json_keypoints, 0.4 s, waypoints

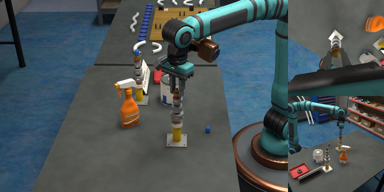R 645 241 230, 0 0 -100, 61 -79 0, 28. Camera 939 1421 967, -12 -84 -53, -98 17 -4
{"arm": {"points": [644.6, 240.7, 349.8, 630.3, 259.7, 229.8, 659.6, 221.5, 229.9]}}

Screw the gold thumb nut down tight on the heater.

{"arm": {"points": [645.0, 241.1, 349.5, 623.4, 261.0, 229.4, 667.1, 220.8, 229.5]}}
